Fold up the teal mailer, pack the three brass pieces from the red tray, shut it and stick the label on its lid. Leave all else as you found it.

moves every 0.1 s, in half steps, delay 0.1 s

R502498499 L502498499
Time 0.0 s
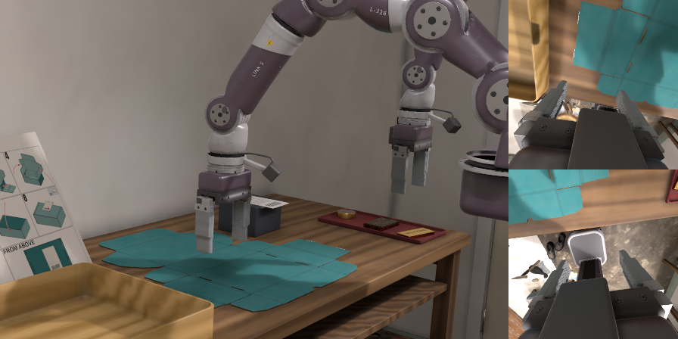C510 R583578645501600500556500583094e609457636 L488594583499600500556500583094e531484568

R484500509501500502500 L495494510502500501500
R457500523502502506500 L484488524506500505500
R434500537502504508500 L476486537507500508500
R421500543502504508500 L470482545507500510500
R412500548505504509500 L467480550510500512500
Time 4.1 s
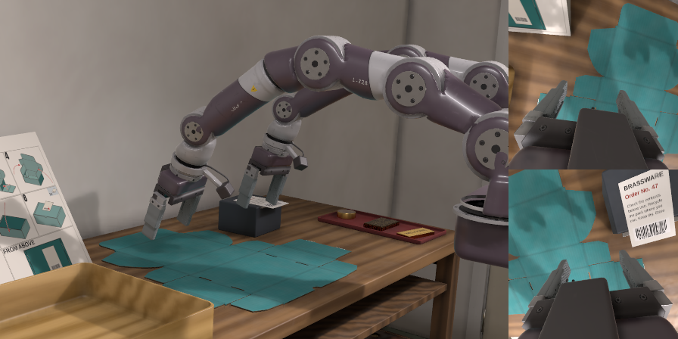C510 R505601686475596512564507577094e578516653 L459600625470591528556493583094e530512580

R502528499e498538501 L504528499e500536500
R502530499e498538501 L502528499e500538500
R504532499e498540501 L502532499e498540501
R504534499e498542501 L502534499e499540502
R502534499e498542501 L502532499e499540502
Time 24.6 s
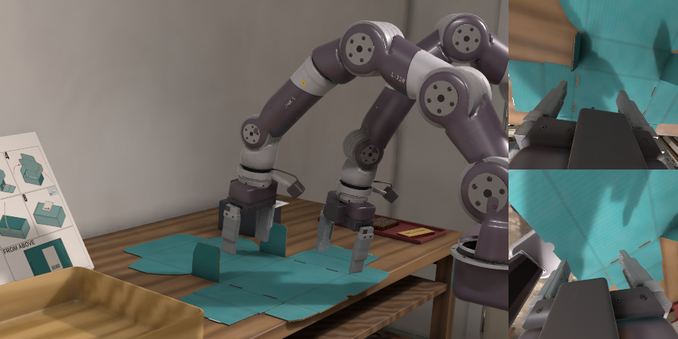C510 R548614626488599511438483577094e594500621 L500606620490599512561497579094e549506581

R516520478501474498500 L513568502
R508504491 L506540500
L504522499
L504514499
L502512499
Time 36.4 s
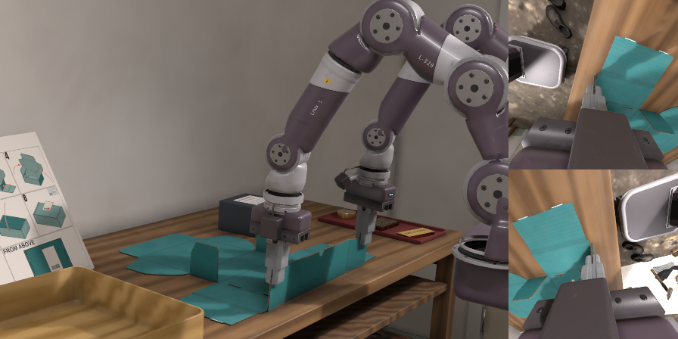C510 R561610653495600503582506443002e602495638 L511609582495600502417494556002e553497564

R457516515508402498500 L474516539498600499500
R456516507508402498500 L482516543496600501500
R455516497510402497500 L493516546497600503500
R459514489510402499500 L501516546495600506500
R463514480511402501500 L513516544495600506500
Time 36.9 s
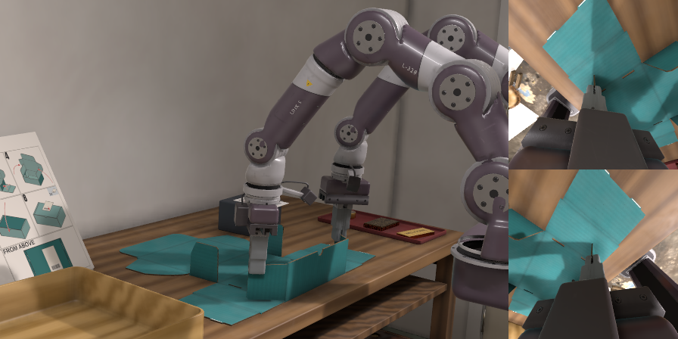C510 R548610655496600502595503532002e596500640 L504609594496600503497497600002e548501569

R465514473513400502500 L521516542498602507500
R471514465515400508500 L530516537503602511500
R477514459515400514500 L537516533509602516500
R489514455513400517500 L545516524511602515500
R496514453510400518500 L549516517514602512500
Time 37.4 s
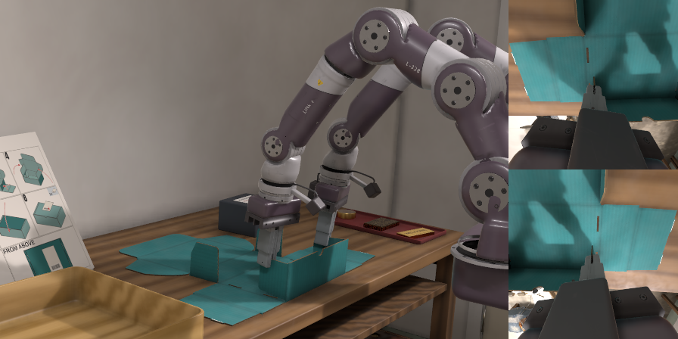C510 R540610646487599506530498595002e593502634 L510609606490599510580502560002e552500574

R505516455505404517500e506492494 L548518508514598506500
R510516457502408514500 L548518500513596502500
R514518464500418508500 L541518492509584502500
R519518471501430504500 L534518488504570499500
R515516481501450502500 L521518487501550498500
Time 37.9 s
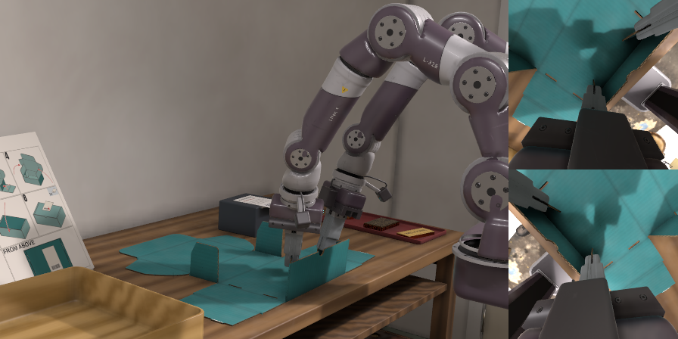C510 R541610635475596492451494587002e596499632 L522609609499597526598506481002e557499571

R512516490500470500500 L511518488501530498500
R507516496500484500500 L505516490499516498500
R504516499 L502516491499510496500
R498516509498514499500 L490516495498486494500
R489514520498544499500 L476516497499458496500
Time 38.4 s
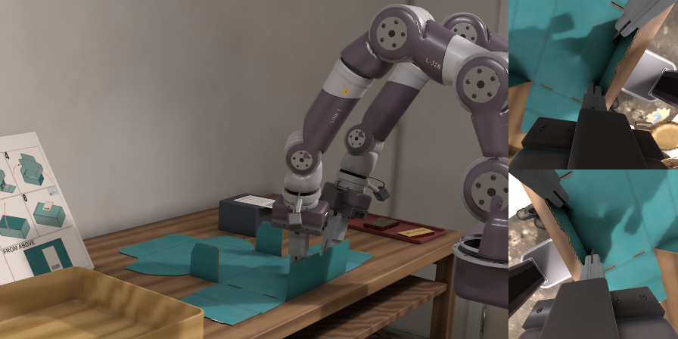C510 R542610633476596489438494578002e597499632 L524609608502597526594506468002e558499570

R489514533498570494500 L465516494495432497500
R491514540501584489500 L459514489488416495500
R499512544500592485500 L457514482484408494500
R506508548497600484500 L455510476481402493500
R513506548497598484500 L462508472483404491500
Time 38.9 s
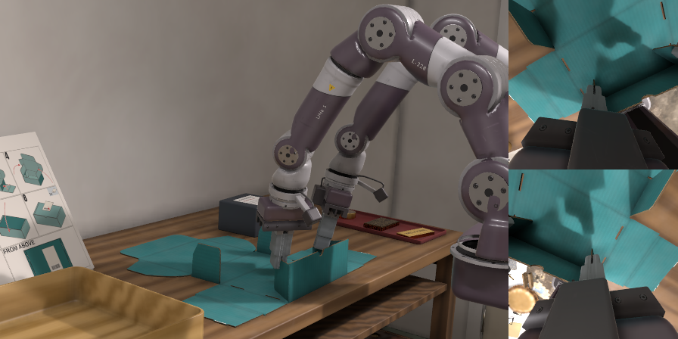C510 R539611642481598501506500600002e594500633 L513610607492598517592501540002e555499573

R518506545495588485500 L470506469484416488500
R517504535494566487518 L479506473488438489518
R513504521493540490500 L488506483491462490500
R507496510496522493500 L497498489494480494500
R506482500 L501480496
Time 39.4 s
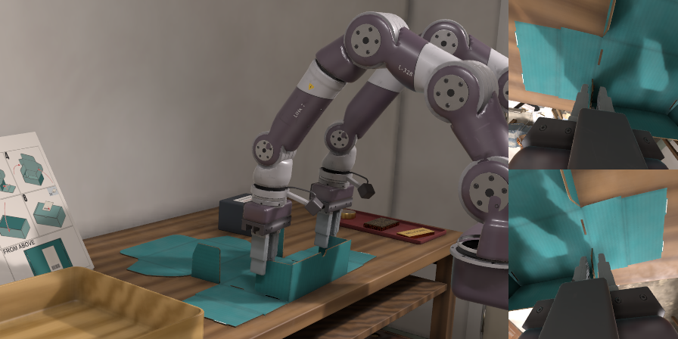C510 R542612651494600504562501578020e592503637 L506611602495600503553500585020e549502574

R507462496500502500520 L505460496500500500520
R507442496 L505442496
R486444510503496503491 L513450523501504502526
R450468534507492508500 L529480569501508504500
R419490558510492512491 L533516596502510506520
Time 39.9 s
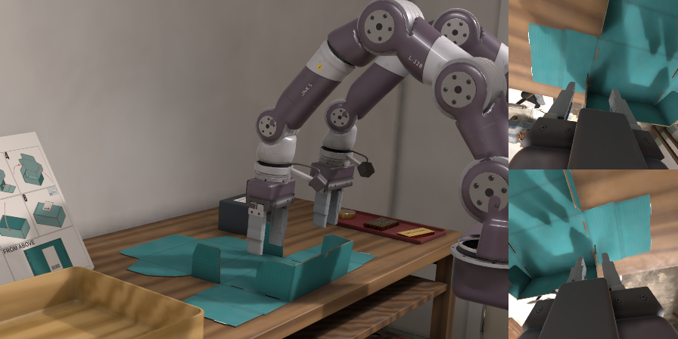C510 R540600652492600505562500578031e596497636 L509600605494600504554500584066e554497573

R400496570513492515500 L530540600504508507500
R403500567510494514497 L524562578506504506508
R417506558 L515584550506502506500
R431510548504498505500 L508582527
R445512538 L503558510
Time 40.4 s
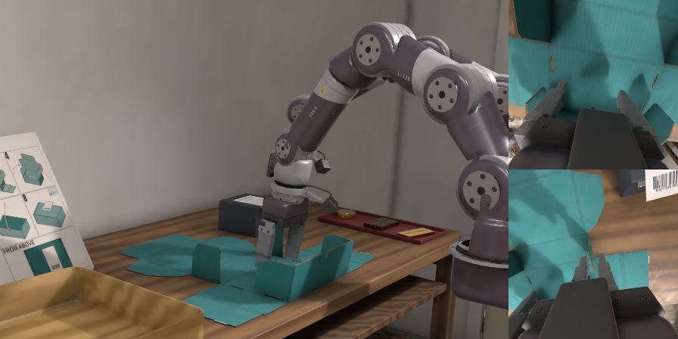C510 R515600669484598512558500581020e585511643 L515616626489599507558501581094e555506587

R464510526 L504536499
R485504511 L503522497
R499500502501500502497 L502514499
hold
hold
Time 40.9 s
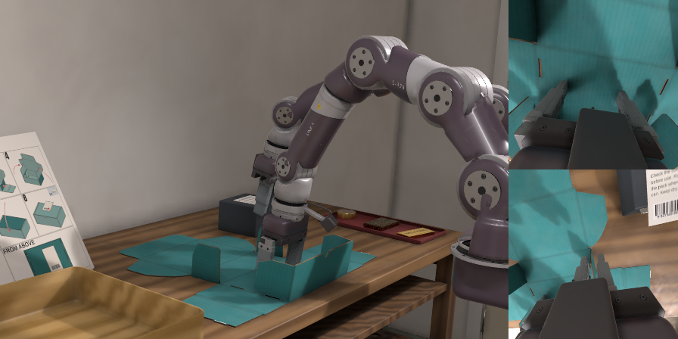C510 R509602674482598513558500582017e580520646 L515622626488599508558500581094e552512590

hold
hold
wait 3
R499500496 L502516499
R498500492
R498500492500498500500
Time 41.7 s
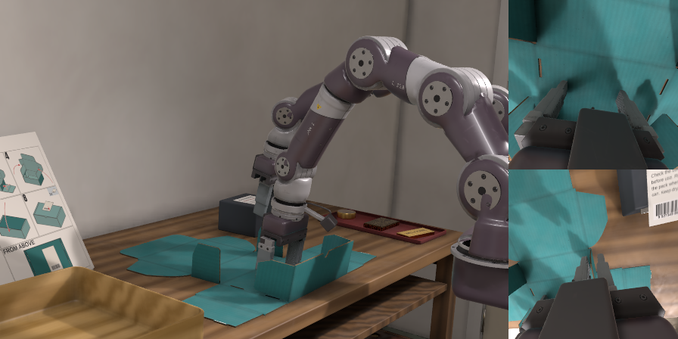C510 R509602674482598512558500582017e580521646 L515622626489599508558500581094e552512590

R499504496
R499522498
R500542500
R500552500
R500550500
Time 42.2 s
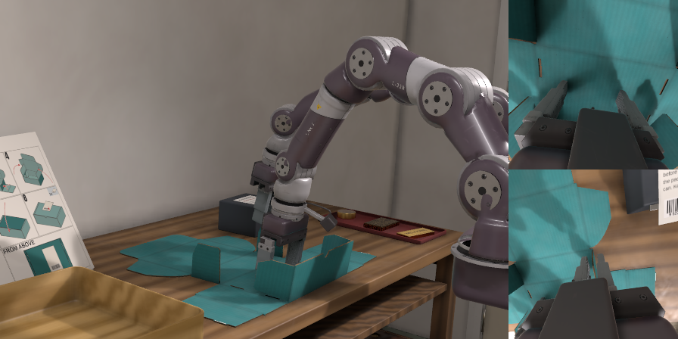C510 R508607673482598512557500582017e579524646 L515622626489599508558500581094e552512590

R500530500
hold
hold
R500498500500500500496
hold
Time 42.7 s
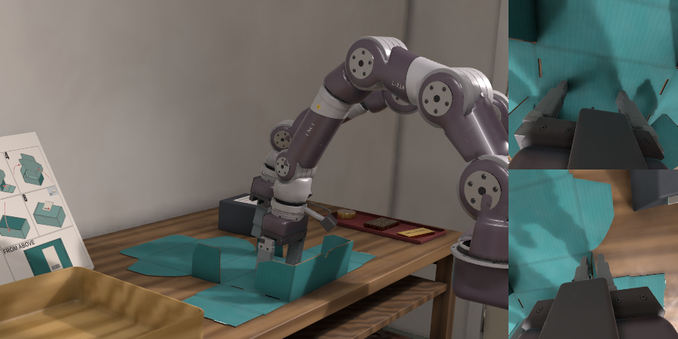C510 R508614673482598512557500582017e577527646 L515622626489599508558500581094e552512590

R500500500500500500496
hold
R500498500501500502497
hold
R501498502500500500497
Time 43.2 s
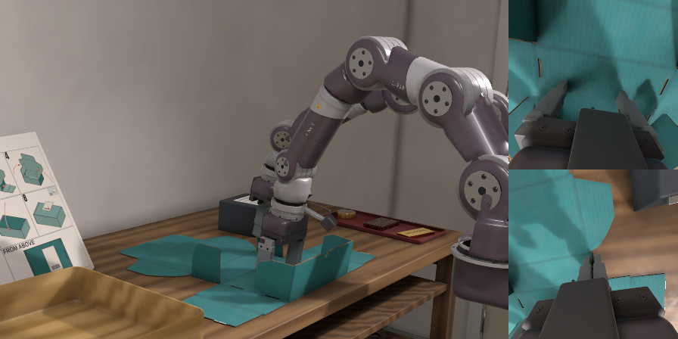C510 R508614673482598512557500582007e577527646 L515622626489599508558500581094e552512590

hold
R502498501
R508492498
R513486494
R519482488
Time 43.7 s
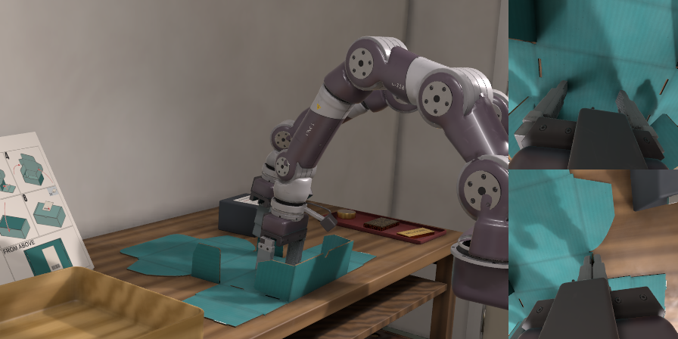C510 R509614672481597512557501582006e578526646 L515622627489599508558500581094e552512590

R526478484
R532476480499498496500 L501516498
R536476474
R541482471499500496500 L499518498
R546488467
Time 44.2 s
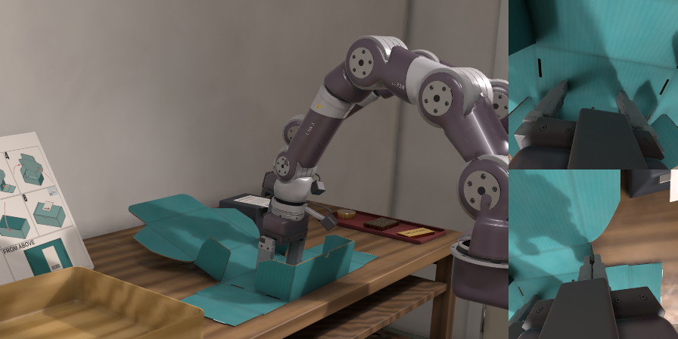C510 R515610668481597512556500583006e582517643 L515622627490599508559500581094e552512590

R548498465498500494500
R549506462496500493500
R545514463
R544526466496498493506
R537534470
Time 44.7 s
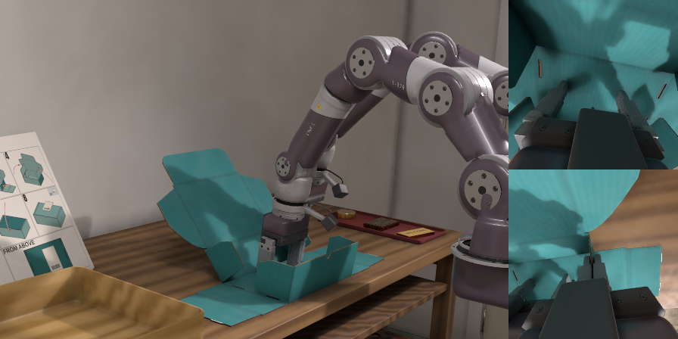C510 R527610660481597512558501582007e587508639 L516622627490599507559500581094e552512590

R527536477
R516532485
R508526491
R503520495
hold
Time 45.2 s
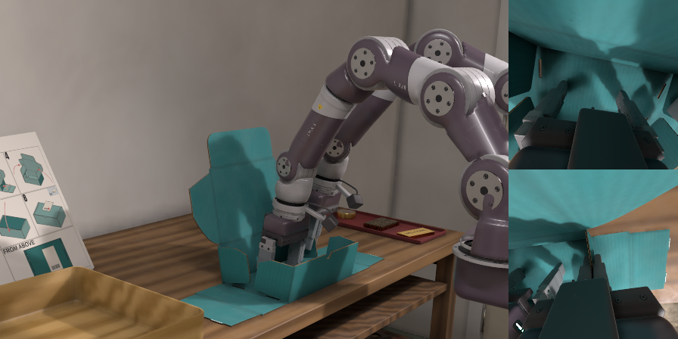C510 R533615655483598511557501582007e588508638 L516622627489599508559500581094e552512590

hold
hold
R498516501505500503490 L502494493
R500516500509500508500 L507468488500496500490
R505514496510498512500 L509438483
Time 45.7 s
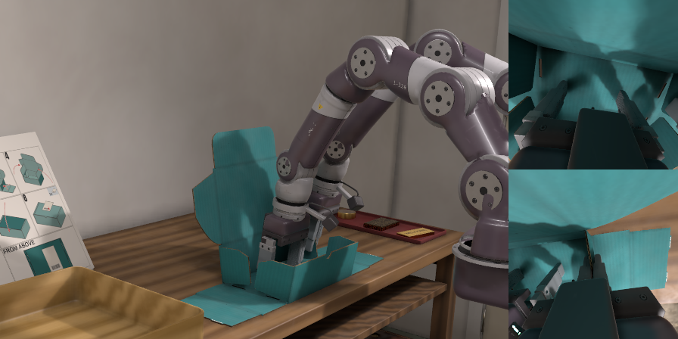C510 R533616655481597513557500582007e588507637 L516622626489599508559500581094e553512590

R509512495510498512500 L511420476501500502460
R508508493506500506500 L497410457500500500460
R506506494503500503500 L480412435500500500469
L466446416503502497500
L458482404508504493485
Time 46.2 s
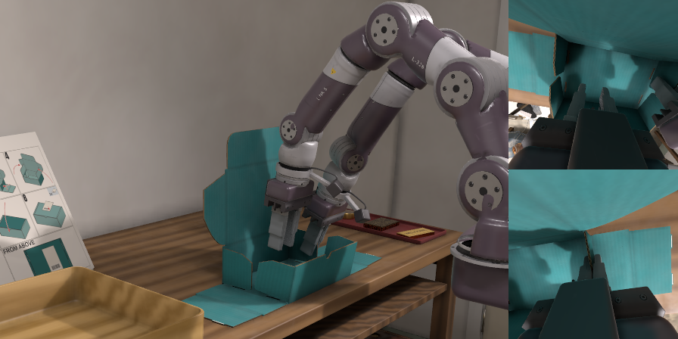C510 R534617654472594520557500582006e591507635 L515601616488599509558500581022e559496577

L452496396512504490500
L446500389513506488495
L442508390512506490500
L440516393510502493500
L441532395507502496500
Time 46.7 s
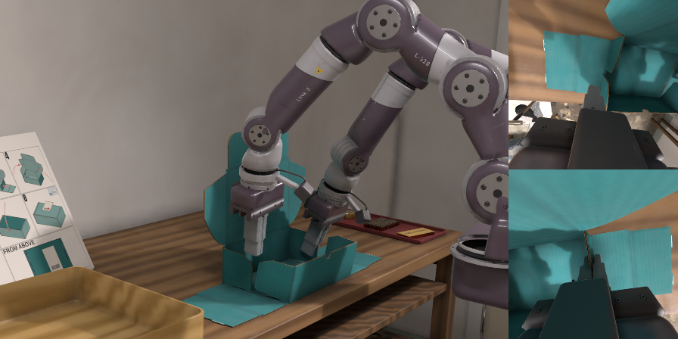C510 R534617654472594520557500582006e591507635 L501599587498598520561486578000e550496560

L443550400505502496500
L455558422503500497500
L470558449
L481556470
L488550483
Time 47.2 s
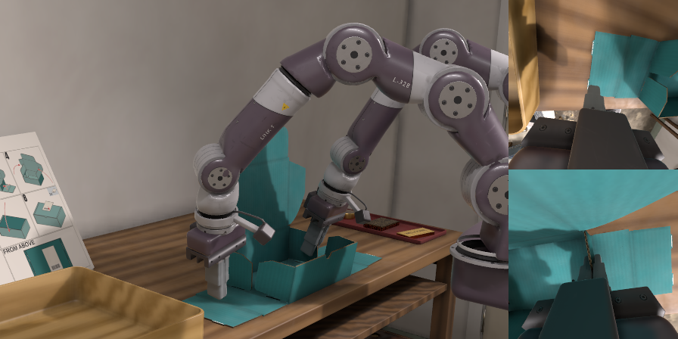C510 R534617654472594520557499582006e591507634 L487612564503597525561479576000e535508548

L495530491
hold
hold
hold
R503502503495500504500 L505498496
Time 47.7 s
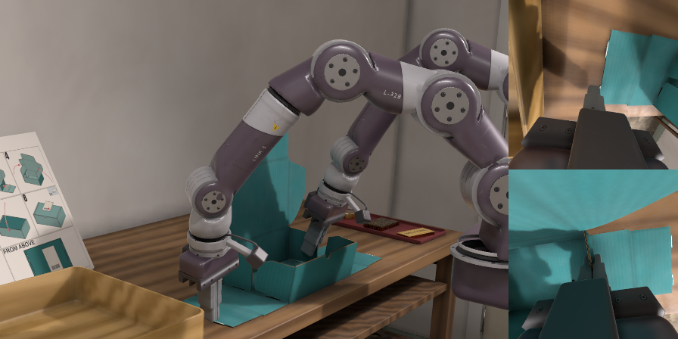C510 R534617654472594520557499582006e591507634 L485619562502597524561480576000e532513546

R503504503488500508500 L509500495501498502500
R505504503486500510500 L509500495
R506504506488500510500 L508498498
L512498507
L516500518
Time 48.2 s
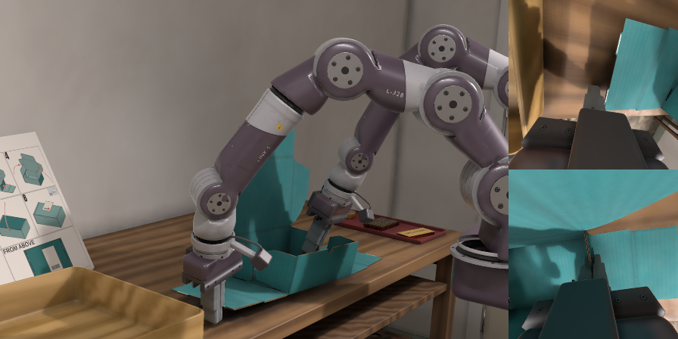C510 R534617655465593512556510582006e591505638 L486620561501597525561480577000e533513546

R501504498501500496500 L514498519
R501504498506500494500 L512496513
R501504496512500492500 L512496511
R500504494512500492500 L512492513
R501504496508500493500 L511482515502500499500
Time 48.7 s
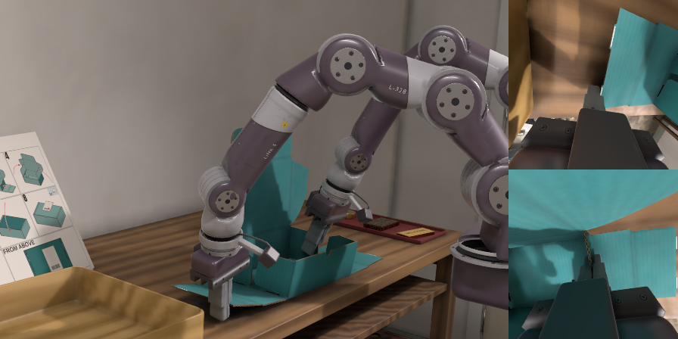C510 R534617655469594517557504582006e591506636 L489619564501597524561480577000e534511548

L513476517
L517474522
L520472525499500498500
L522466531
L524460532500500500510
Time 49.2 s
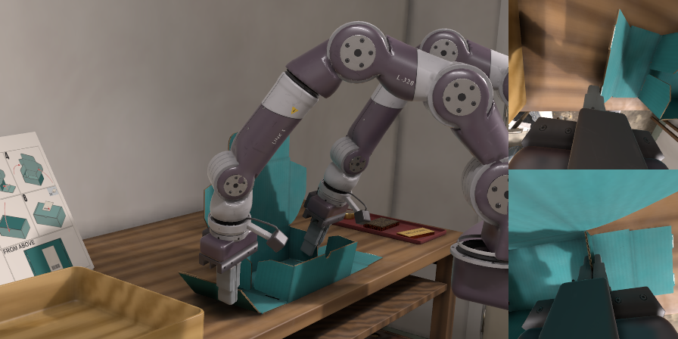C510 R534617655472594521558499581006e591507635 L493613569501597525560480577000e539506550

L527450536500500500507
L527444536501502498520
L527444536503502497500
L527450536505500496539
L529464539508502493500
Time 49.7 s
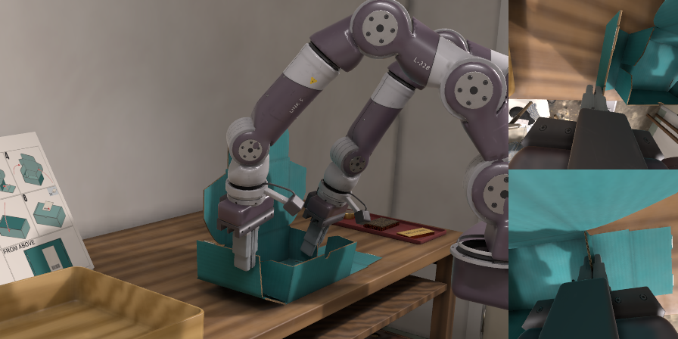C510 R534617655472594521557499582006e591507635 L499600578501597525560479577004e548496554

L530480545514502490540
L537496554515502489540
L541508559514502492538
L535514548510502493500
L524516530507502496500
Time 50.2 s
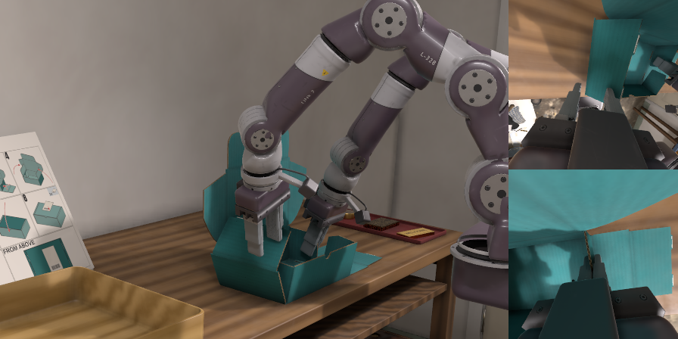C510 R534617654472594520557499582006e591507634 L509596591509593535559466573058e552494557

L513510515
hold
hold
hold
L500518500508502493506
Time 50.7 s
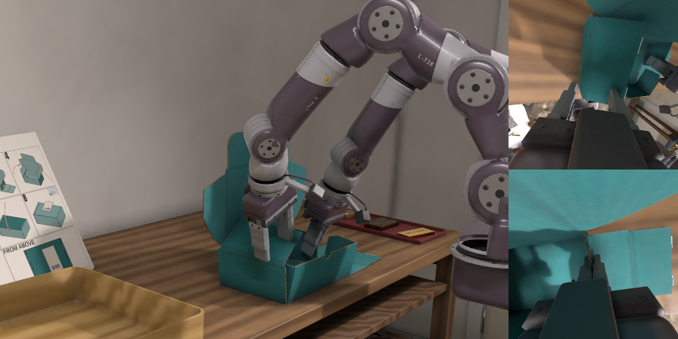C510 R534617654472594520557499582006e591507634 L512598596511592538559463571060e551495559

L502534506515504487500
L513530523512504490500
L526516536505502496485
L523514527492500507500
L509518508479496515495
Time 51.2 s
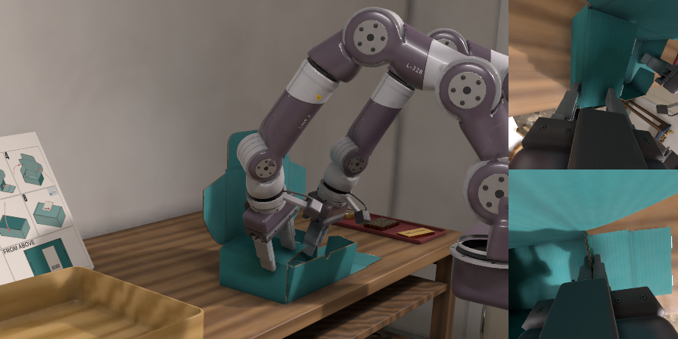C510 R534617654472594521557499582006e591507634 L515604601518588544558454567052e546501560

L502524499472496519500
L499530498471496521495
L497532497475496520500
L496534495478498517492
L495534491479498515500
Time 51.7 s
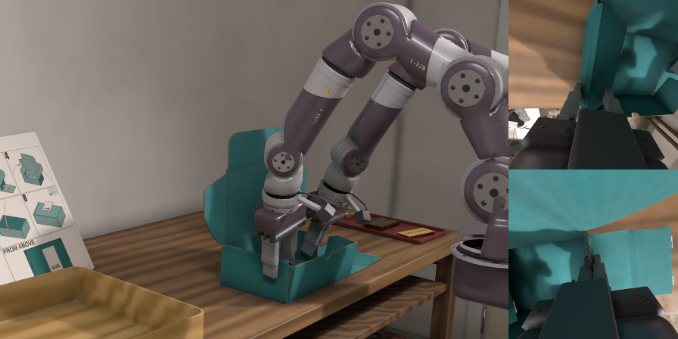C510 R534617655472594520557499582006e591507634 L514610600500597523561482577037e551499567

L495544491481498512494
L495554489483498512496
L495560491486498510493
L495552491490500507493
R498502501 L497544490493500504490
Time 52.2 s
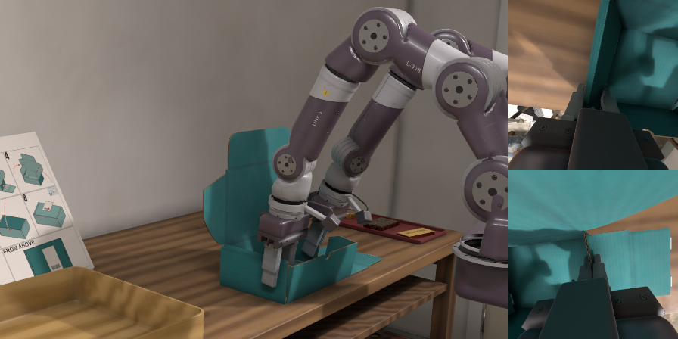C510 R534617654472594520557499582006e590507635 L513615600490599510560498580032e551501573

L497540490494500502490
L497528489496500501490
L497520489497500503490
L495516489495500504490
L497514490495500504490
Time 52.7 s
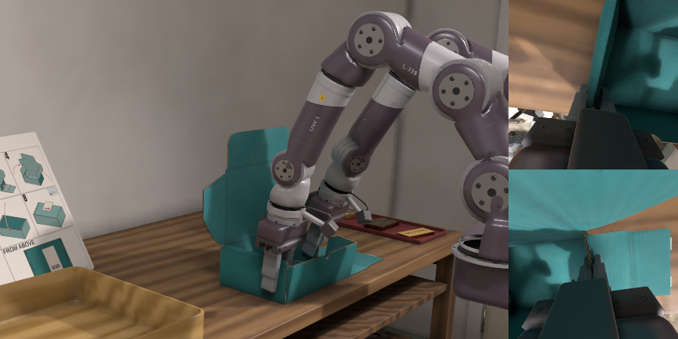C510 R534617654472594520557499582006e591507634 L513617599490599510560498580025e550502573

L497512490495502504490
L498512492495500504490
L498512494497500503490
L498510494496500501490
L500510494494500502490
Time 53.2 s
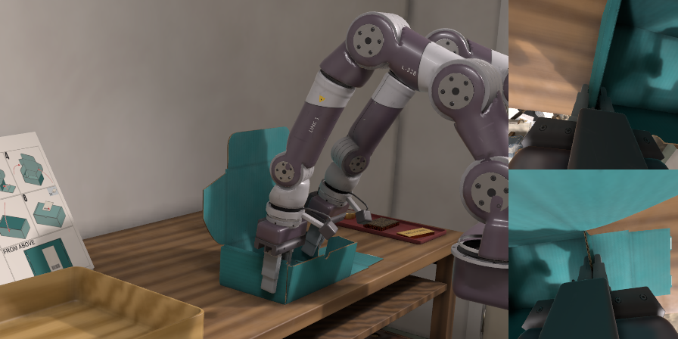C510 R534617654472594520557499582006e591507635 L512618598490599510560498580019e549502573

L500510494495500504491
L501510496495500504491
L501508496495500504492
L501508498496500501492
hold
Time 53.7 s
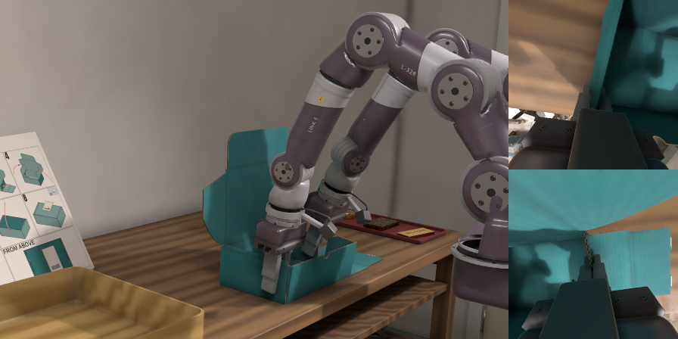C510 R534617654472594520557499582006e591507635 L512618598490599509560499580016e549502573

hold
L501508498
hold
hold
hold
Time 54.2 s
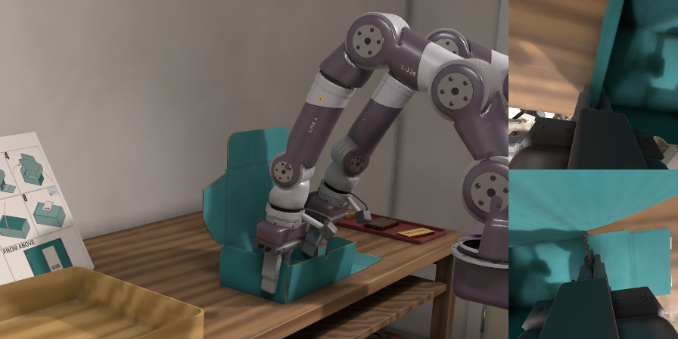C510 R534617654472594520557499582006e591507634 L512618598489599509560499580015e549502573

hold
R500502500500500500505 L504514499498500501505
L504520499
L504526499
R500502500500500500519 L504530499
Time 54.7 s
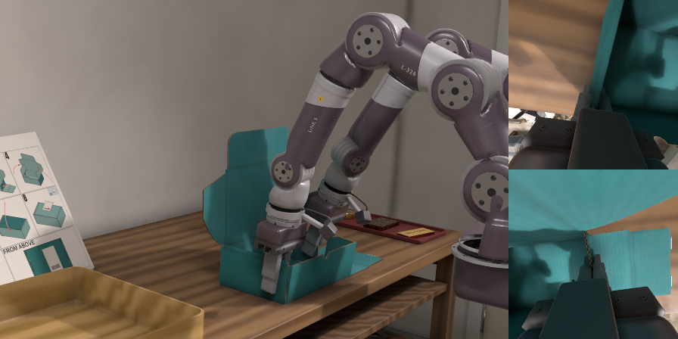C510 R534617654472594520557499582007e591507635 L512618598489599509560499580015e549503574

L504530499
R499496502
R501474502 L504520499499500498505
R500450500 L504518499499500498505
R499434498
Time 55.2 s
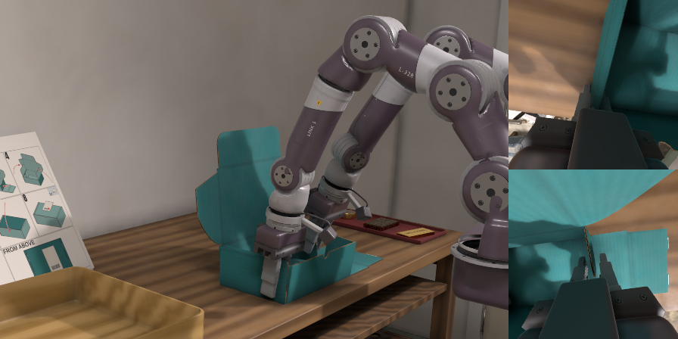C510 R534614654472594520557499582026e591506634 L512620598489599508560500580013e549504574

R499428496499498498496 L504516499499500498505
R494438487495494497500
R482452470490488495495
R459466433478472490495
R436478400469456486495
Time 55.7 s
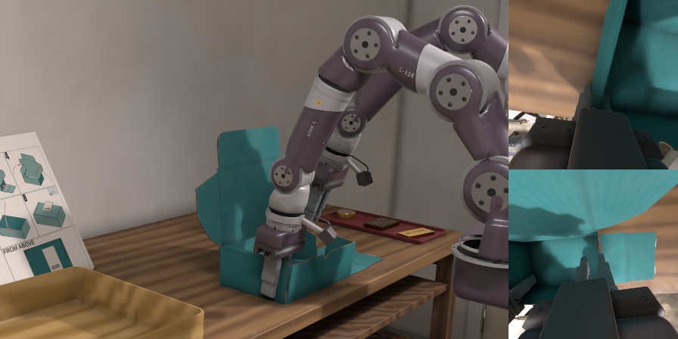C510 R532598651473595516553501585019e598496633 L512620598489599508560500580013e549504574

R421488390470452492495
R417496398476454503496
R416502410483462513497
R419504420487470519497
R433508430491482513500
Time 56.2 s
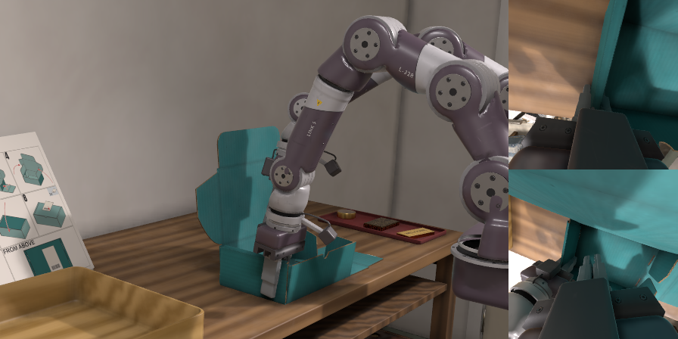C510 R510596622475595483513521597004e586506629 L512620598488599508560500580013e549504574

R451514442495494506497
R468520457
R480522475
R488526489
R494528495
